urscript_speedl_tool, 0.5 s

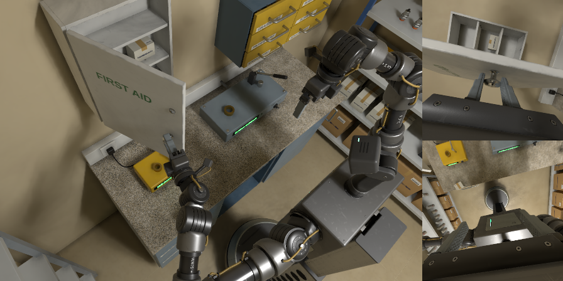R 354 678 529, 0 100 0, 76 0 65, 110. L -70 841 473, -44 0 90, 0 100 0, 34. Camera 1445, 7 87 50, 100 -9 0

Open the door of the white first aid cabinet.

speedl(in_tool([0.000, 0.000, 0.000, 0.00, 0.00, 0.00]), a=5) # right
rq_move(0) # right
speedl(in_tool([-0.152, 0.000, -0.065, 0.01, -0.11, 0.00]), a=5) # left
rq_move(187) # left
